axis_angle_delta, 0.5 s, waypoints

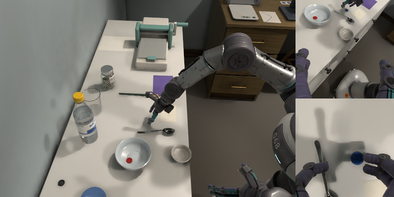R 472 -203 33, 48 5 -88, -15 -98 -14, 38, tips 0 -24 84, 8 26 85, -8 25 85. L 274 110 211, 38 -67 -63, -80 -58 13, 83, tips 0 50 96, 8 -49 97, -8 -49 97. Camera 444 376 726, 4 -70 -71, -100 -7 1

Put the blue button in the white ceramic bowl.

right position: -0.4 -1.4 -1.7; rotation: -0.24 0.78 0.58 21.9; gripper: 3.1; thumb: 0.0 0.1 -0.1; index: 0.0 -0.5 -0.1; middle: 0.0 -0.5 -0.1
left position: 0.0 0.0 0.0
